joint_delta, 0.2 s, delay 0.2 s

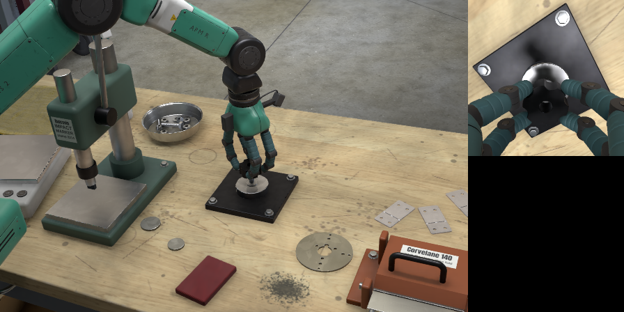R joints 50 52 78 0 50 81, 435 -447 78, 0 0 -100, -65 -76 0, 27, tips 18 -20 147, 18 23 146, -18 22 147, -18 -23 147. Torso joints 893. Camera -597 -738 818, 79 25 -55, 24 -97 -9

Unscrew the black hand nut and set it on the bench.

R500497504500496368479t500519491i500470486m500471486r500532484
